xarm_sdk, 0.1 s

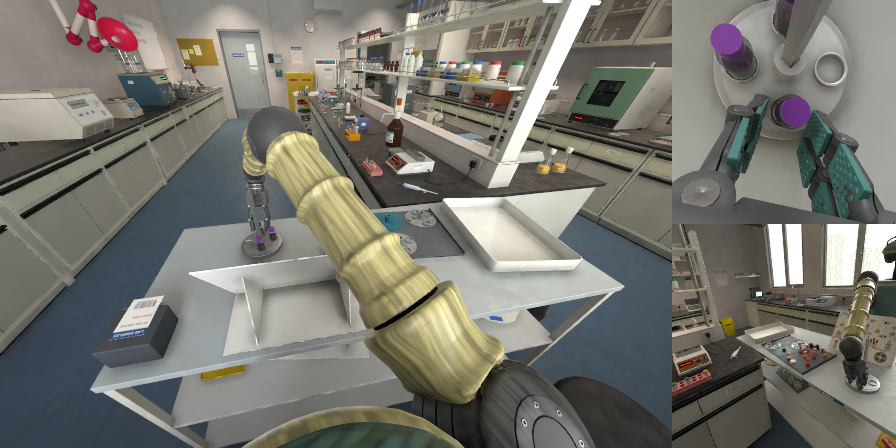R 911 -255 54, -30 20 -93, 56 83 0, 41. Base. Head -37 36. Camera 120 -53 608, 65 -49 -59, -60 -80 0
arm.set_servo_cartesian([911.2, -255.0, 53.8, -179.9, -20.9, 146.0])
arm.set_gripper_position(315)
base.move(0.0, 0.0, 0.0)
head.move(-37.0, 35.9)

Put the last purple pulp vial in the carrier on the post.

arm.set_servo_cartesian([910.7, -255.5, 65.1, -179.9, -20.7, 145.7])
base.move(0.1, 0.0, 0.0)
